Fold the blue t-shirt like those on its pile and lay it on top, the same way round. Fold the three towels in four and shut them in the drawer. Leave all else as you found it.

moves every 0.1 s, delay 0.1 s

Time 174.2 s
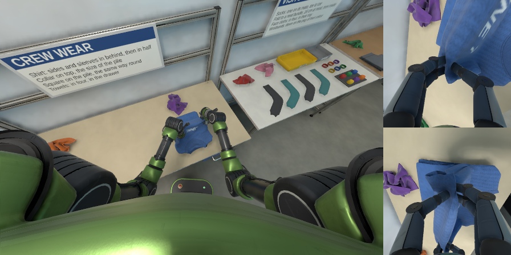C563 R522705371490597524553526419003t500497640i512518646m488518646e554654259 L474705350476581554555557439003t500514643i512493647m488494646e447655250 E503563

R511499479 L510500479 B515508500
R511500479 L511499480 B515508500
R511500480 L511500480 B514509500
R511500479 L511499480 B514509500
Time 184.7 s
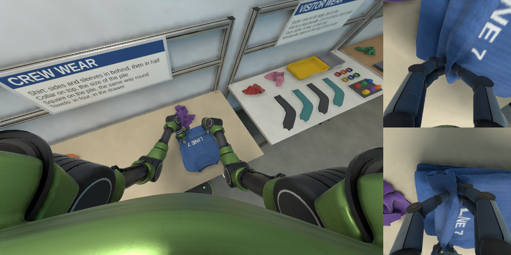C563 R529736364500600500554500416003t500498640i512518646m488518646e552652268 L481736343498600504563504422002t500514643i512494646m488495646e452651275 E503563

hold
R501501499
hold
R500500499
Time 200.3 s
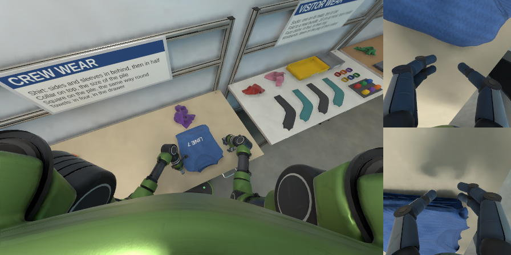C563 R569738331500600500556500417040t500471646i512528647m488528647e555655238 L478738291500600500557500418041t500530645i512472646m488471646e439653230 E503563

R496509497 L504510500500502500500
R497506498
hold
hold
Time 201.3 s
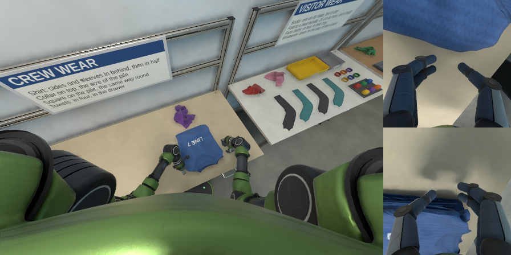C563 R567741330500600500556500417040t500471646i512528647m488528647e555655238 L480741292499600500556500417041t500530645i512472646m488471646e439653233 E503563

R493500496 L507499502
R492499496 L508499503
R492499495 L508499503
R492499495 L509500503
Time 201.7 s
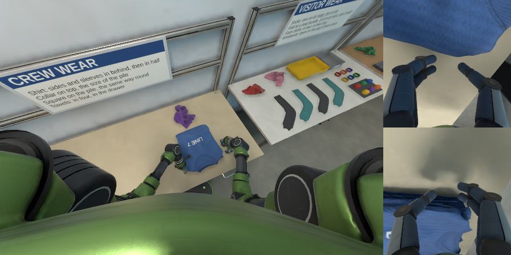C563 R565741329500600500556500417040t500471646i512528647m488528647e554655236 L483741293499600500556500417041t500530645i512472646m488471646e439654235 E503563

R492500495 L509500503
R492500496 L509500503
R492499496 L508500503
R493499496 L507500503
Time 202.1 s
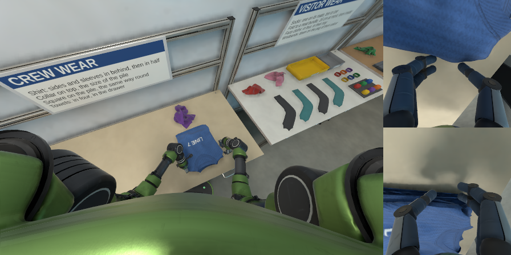C563 R563741328500600500556500417040t500471646i512528647m488528647e554654234 L486741294499600500556500417041t500530645i512472646m488471646e440654237 E503563

R493499496 L507499502
R494500497 L506499502
hold
hold
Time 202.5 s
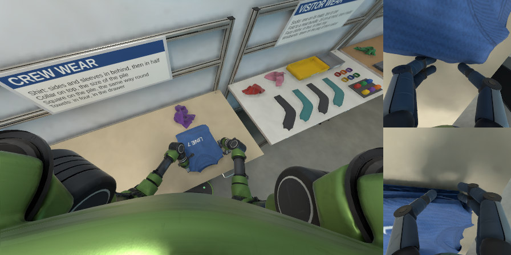C563 R560741327500600500556500417040t500471646i512528647m488528647e554654233 L488741295499600500556500417041t500530645i512472646m488471646e441654239 E503563

hold
hold
R501499499t500506500i500494500m500494500 L499500498t500495500i500506500m500506500
R503499499t500512500i500488500m500487500 L497499497t500489500i500512500m500512500
R505499500t500512500i500487500 L495499496t500489500i500512500m500512500
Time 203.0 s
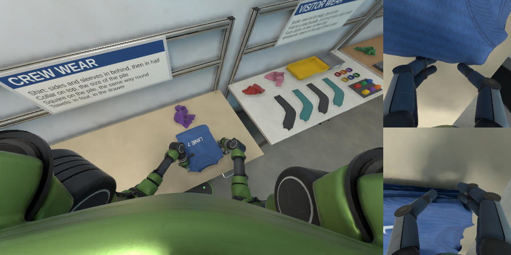C563 R560741327500600500556500417035t500473646i512525647m488525647e554654233 L488741295500600500556500417036t500527645i512474647m488474646e441654239 E503563

R506499501t500507498i500494498m500495498 L494499496t500489500i500510500m500511500
R507499501t500520491i500484494m500484494 L494499496t500488496i500510497m500509497
R507499501t500530483i500476489m500476489 L494499495t500476489i500519492m500519492
R508498501t500498503i500501502m500501502 L493499494t500471483i500524488m500524488
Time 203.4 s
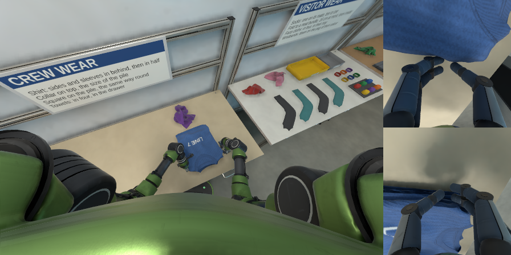C563 R562741327500600500556500417001t500492641i512510644m488510644e554654234 L487741294500600500556500417007t500512643i512488645m488488645e440654238 E503563

R508498501t500495504i500503502m500503502 L492499494t500482490i500517493m500517493
R508498501t500487507i500508504m500508504 L492499494t500514508i500491505m500491505
R507499501m500504502 L494499495
L496499497t500513507
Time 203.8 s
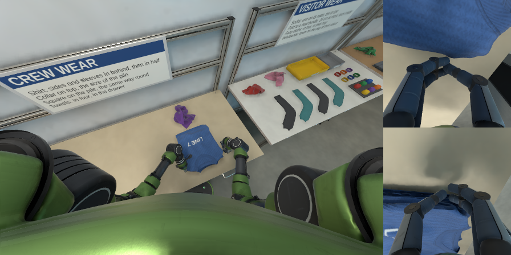C563 R565741328500600500556500417005t500489644i512511645m488511645e554654235 L484741293500600500556500417000t500505641i512494644m488494644e439654235 E503563

Rt500498501
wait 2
R499499499 L501500499i500499500
R498499498 L502500500
R496499497 L504499500
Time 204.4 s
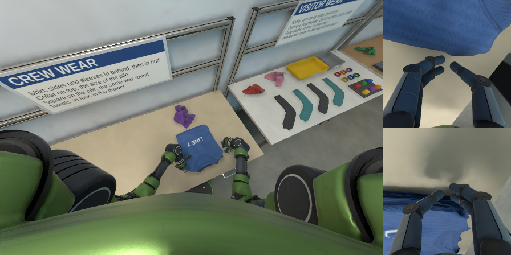C563 R566741328500600500556500417010t500485645i512513646m488513646e554655235 L484741292500600500556500417009t500514646i512487646m488487646e439654235 E503563

R495499496 L505499501
R494499495 L506499501
R494499495 L506499501
R494500495 L507499501
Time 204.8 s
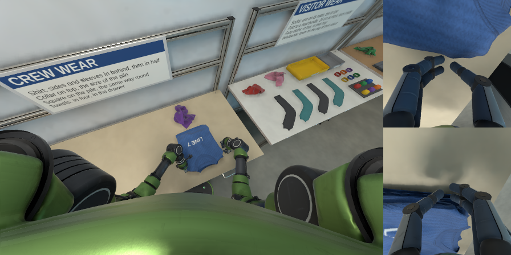C563 R564741327500600500556500417010t500485645i512513646m488513646e554654234 L485741293499600500556500417010t500514646i512487646m488487646e439654236 E503563

R494499495 L507499501
R494499495 L506500501
R494499495 L506500500
R494499496 L505500500
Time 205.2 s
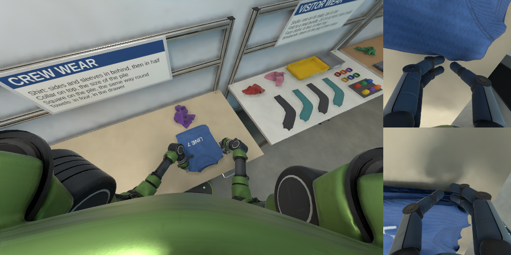C563 R563741326500600500556500417010t500485645i512513646m488513646e554654232 L487740293499600500556500417010t500514646i512487646m488487646e440654237 E503563

R495499496 L505499500
hold
R498500498
hold
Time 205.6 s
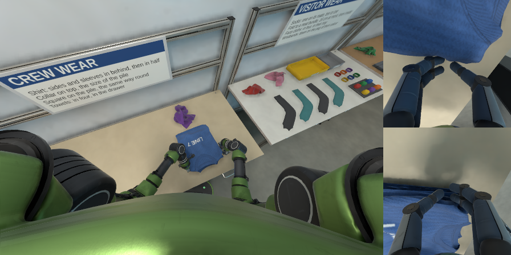C563 R561740325500600500556500417010t500485645i512513646m488513646e554654231 L489740294499600500556500417010t500514646i512487646m488487646e440654238 E503563

hold
hold
R506499502t500494500i500507500m500507500 L493499497t500506500i500494500m500493500
R513498506t500486500i500515500m500515500 L486498494t500514500i500486500m500485500
R520495510t500486500i500515500m500514500 L479496492501500500500t500514500i500486500m500485500
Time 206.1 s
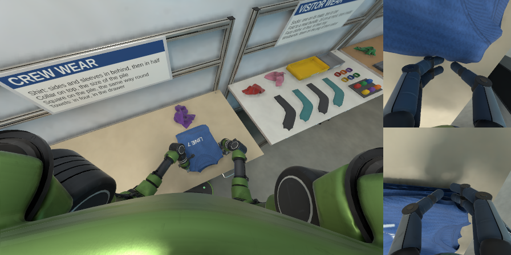C563 R561741325500600500556500417016t500482646i512516646m488516646e554654231 L488740293500600500556500417016t500517646i512484646m488484646e440654238 E503563

R522492512m500510500 L477492491502499500500
R517483511500499500500 L480483494504496501500
R511474510500497499500 L485475497505494502500
R507467509500496499500 L488468499507493502500
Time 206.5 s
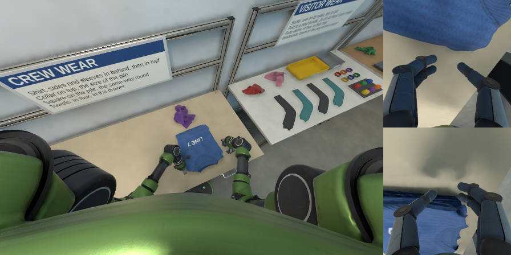C563 R568737329499600500556500417040t500471646i512528646m488528646e554655235 L481737291499600502558502418040t500529646i512472646m488472646e438653231 E503563

R505465509500496500500 L490466500508492503500
R504466509500496500500 L490466500508492503500
R503468508500496500500 L491468501507493503500
R503471507 L492471501506493502500
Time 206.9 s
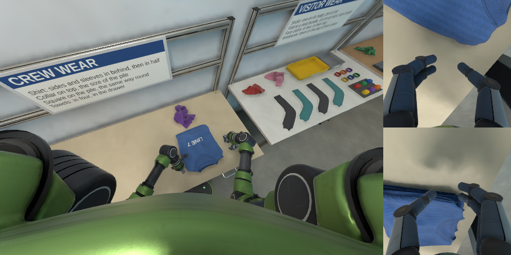C563 R570726332500600500560500420041t500470646i512529646m488528646e554655237 L478726292496599511564511424040t500529646i512472646m488471646e434650223 E503563

R503475506500497500500 L494476501505494502500
R502483504 L495484500504496501500
R501491502
hold
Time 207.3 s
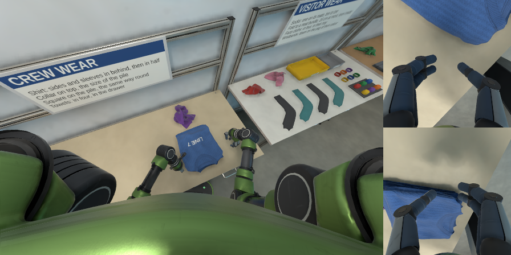C563 R570719334500600501563500422041t500470646i512529646m488528646e555655238 L476719292493599516569516429040t500529646i512472646m488471646e432649219 E503563

L500499499
hold
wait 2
R498498505500498500500 L500497506500497501500
R497497510499495500500 L501494513500494501500
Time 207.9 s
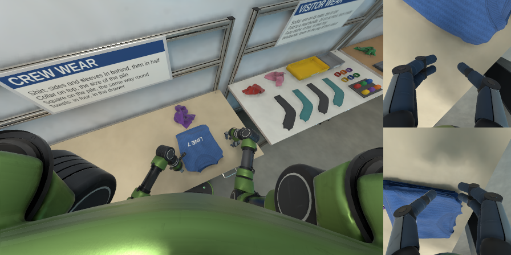C563 R570718334500600500563500422041t500470646i512529646m488528646e555655239 L476718292493598516569516429040t500529646i512472646m488471646e432648218 E503563

R495496515499493500500 L502492520501491501500
R495496518499491500500 L503491523501489501500
R494495519500490499500 L503489526501488501500
R494494520500490499500 L503487526501487502500
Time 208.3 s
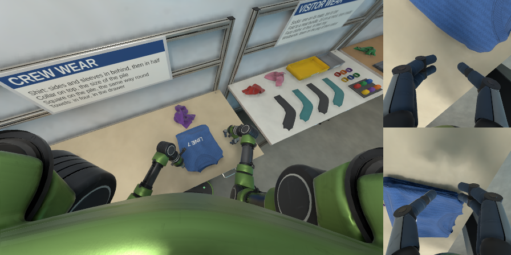C563 R569717339500600499569499428041t500470646i512529646m488528646e556655243 L476716299490598516575518437040t500529646i512472646m488471646e434650221 E503563

R493492521500489500500 L503486528501486501500
R493491523499489500500 L504485528501485501500
R492490524499488500500 L504483530501484501500
R491489524499488500500 L504482531501484501500
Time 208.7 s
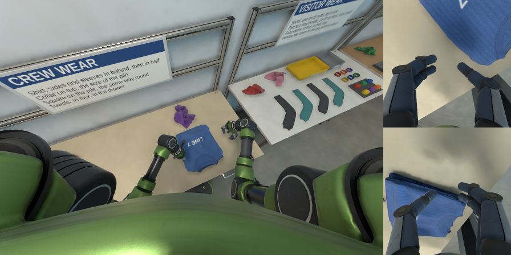C563 R567715347501600499577498437041t500470646i512529646m488528646e558655251 L477711308486598515584519450040t500529646i512472646m488471646e438652228 E503563

R489487525500487500500 L504480531501483500500
R488486526500486500500 L504479531501483500500
R488485526500486500500 L504477531501482499500
R487483527500486500500 L504476532501482499500
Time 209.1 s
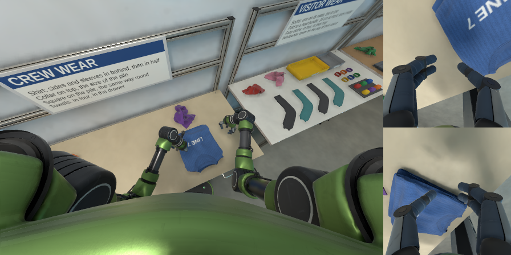C563 R563711355501600498586498449041t500470646i512529646m488528646e560653261 L479705319483598512592520467040t500529646i512472646m488471646e441654236 E503563

R486482527500486500500 L504475531501482499500
R485481526500485500500 L504475531501482498500
R485480526500485500500 L504474531501481498500
R484479525500485500500 L504473530500481497500
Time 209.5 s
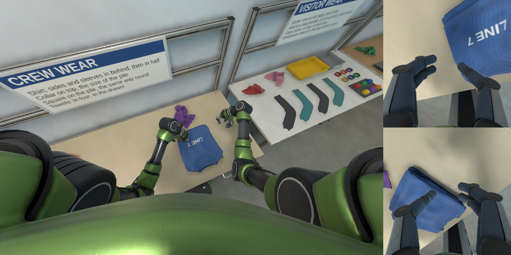C563 R559706364502600498593498464041t500470646i512529646m488528646e561651272 L480697329483598509597519487040t500529646i512472646m488471646e445655245 E503563

R483477525500485500500 L504471530500482497500
R482476524500485500500 L504471529500482497500
R482476523500485501500 L503470528500482496500
R482476521500486501500 L503470526500482496500
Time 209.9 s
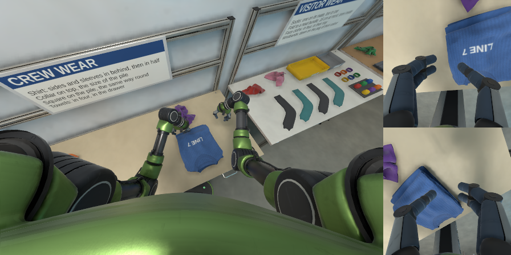C563 R553698373502600499598497481041t500470646i512529646m488528646e561646282 L482688339484599506598515508040t500529646i512472646m488471646e448655254 E503563

R482475520500486501500 L504470525500483495500
R482475519501487501500 L504471524500484495500
R482475518501487501500 L504471523500485495500
R483476516500487501500 L503472521500485495500
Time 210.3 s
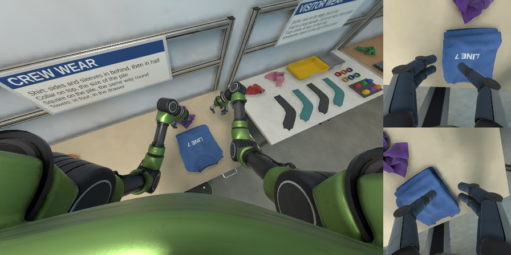C563 R548691380501600499600499497041t500470646i512529646m488528646e560641292 L483678348489599503596510527040t500529646i512472646m488471646e450654263 E503563

R483476515500488500500 L503472520500486495500
R484477513500488500500 L503473519500487495500
R484477512501489501500 L503474517500488495500
R485478511500490501500 L503476516500488496500
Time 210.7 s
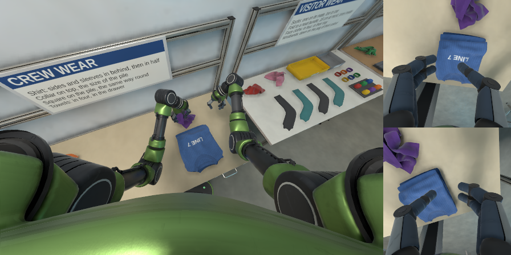C563 R542683385501600500599499511041t500470646i512529646m488528646e558636300 L484669355494600501590505542040t500529646i512472646m488471646e452652271 E503563

R486479510500491501500 L502477514500489496500
R488482508500492500500 L502479512500490496500
R491487505500494500500 L502485508
hold
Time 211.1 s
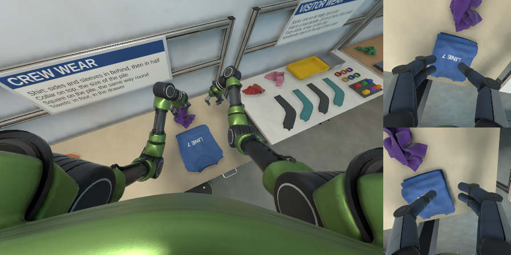C563 R538677388500600500598500521041t500470646i512529646m488528646e556632305 L485662359499600500585501553040t500529646i512472646m488471646e453650277 E503563

hold
hold
hold
B500499501
B502495509
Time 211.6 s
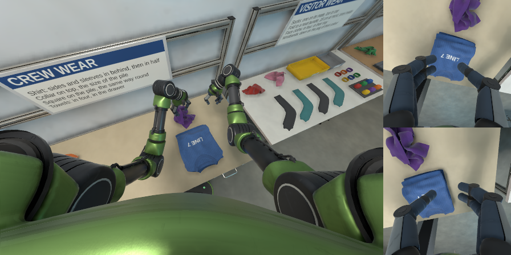C563 R537676389500600500597500523041t500470646i512529646m488528646e555630307 L486661360500600500584500554040t500529646i512472646m488471646e454650279 E503563

B506488524
B510480541
B514473554
B516469562
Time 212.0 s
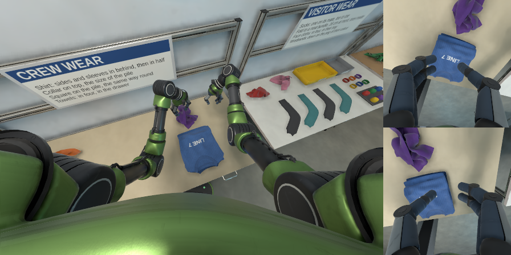C563 R537675389501600500597499523041t500470646i512529646m488528646e557630308 L486661361500600500584500554040t500529646i512472646m488471646e455650280 E503563

B517468565
B516469563
B514472556
B511478545
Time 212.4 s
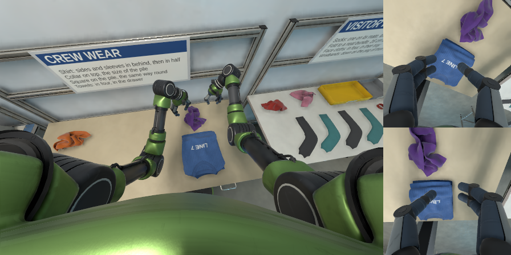C563 R536676389500600500597500523041t500470646i512529646m488528646e554630307 L485661360499600500584500554040t500529646i512472646m488471646e453650278 E503563

B507486530
B503494513
hold
hold
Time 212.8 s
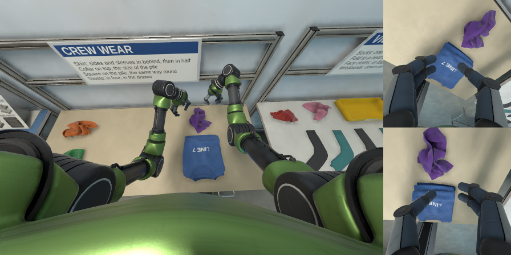C563 R536676388500600500597500523041t500470646i512529646m488528646e554630306 L485661360500600500584500554040t500529646i512472646m488471646e452650278 E503563

hold
hold
hold
hold
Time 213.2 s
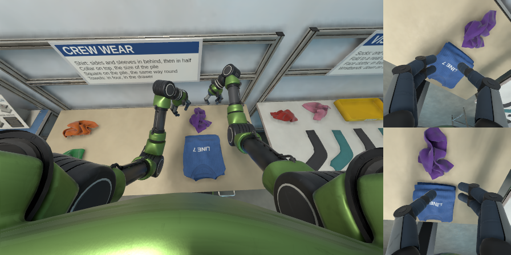C563 R537676389501600500597500523041t500470646i512529646m488528646e556630307 L486661360500600500584500554040t500529646i512472646m488471646e454650279 E503563

R500502499 L500502499
R499505498e500505502 L499506498e500506501
R499512497e500512502 L499512497e500513502
R499518498e500519502 L499519498e501520502
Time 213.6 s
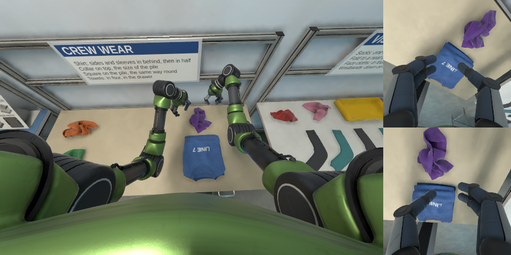C563 R537676389500600500597500523041t500470646i512529646m488528646e555630306 L485661360500600500584500554040t500529646i512472646m488471646e453650278 E503563

R500524499e500523502 L500524499e500524502
R500530499e500525502 L501530500e500527500
R501533499e500526501 L501532500e500528499
R500531499e500526501 L500531499e500527499
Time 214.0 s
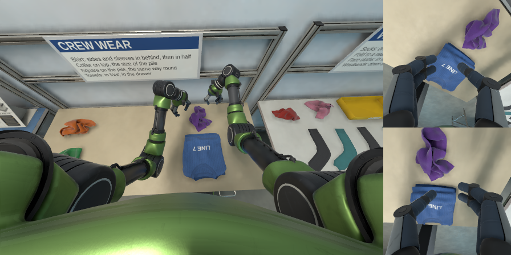C563 R537676389500600500597500523041t500470646i512529646m488528646e555630307 L486661360500600500584500554040t500529646i512472646m488471646e454650278 E503563

R500528498e500525502 L500528498e500527500
R500525498e500525502 L499525498e500526502
R500525498e500525502 L499525498e500526502
R500524499e500525502 L500525499e500526502
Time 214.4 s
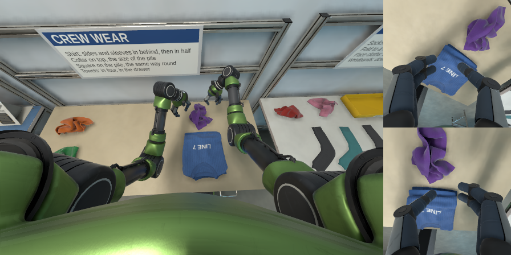C563 R537678389500600500597500523041t500470646i512529646m488528646e555630306 L486663360500600500584500554040t500529646i512472646m488471646e453650278 E503563

R500526499e500525502 L500526499e500526502
R500525499e500525502 L500526499e500526502
R500526499e500525502 L500526499e500526502
R500526499e500525502 L500527499e500527501
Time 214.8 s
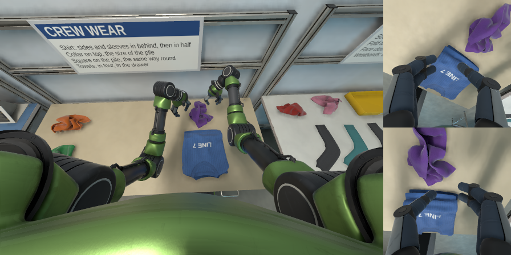C563 R537677389500600500597500523041t500470646i512529646m488528646e555630307 L486662360500600500584500554040t500529646i512472646m488471646e453650278 E503563

R500526499e500525502 L500526499e500527502
R500526499e500526502 L500526499e500527502
R500527499e500526502 L500527499e500527502
R500526498e500526502 L500526499e500527502
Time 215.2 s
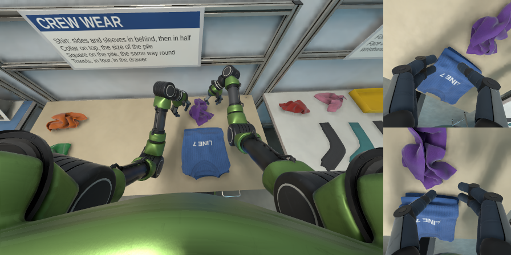C563 R537677389500600500597500523041t500470646i512529646m488528646e555630307 L486662360500600500584500554040t500529646i512472646m488471646e453650278 E503563

R500526498e500526502 L500526499e500527501
R499526498e500526502 L500526498e500527501
R499527499e500526502 L500527498e500527501
R500526499e500526502 L500527499e500527502
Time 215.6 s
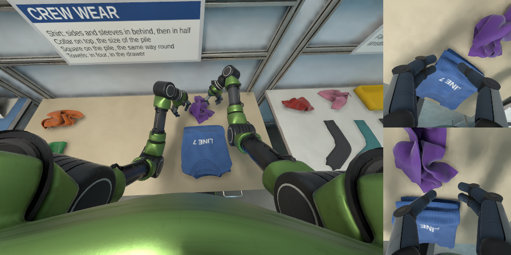C563 R537677389500600500597500523041t500470646i512529646m488528646e555630307 L486662360500600500584500554040t500529646i512472646m488471646e453650278 E503563

R500523499e500525502 L499524499e501526503
R500518499e500523503 L499518499e501524505
R500512499e500516502 L500511499e501517504
hold
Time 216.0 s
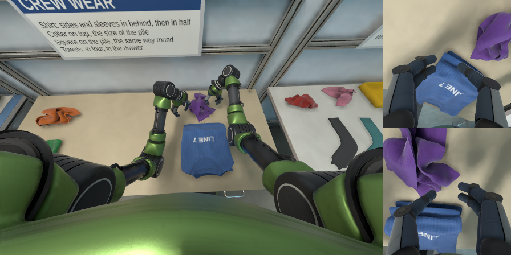C563 R537677389500600500597500523041t500470646i512529646m488528646e555630307 L485662360500600500584500554040t500529646i512472646m488471646e453650278 E503563

L500502499
hold
hold
R500501500500503500500t500501500m500499500
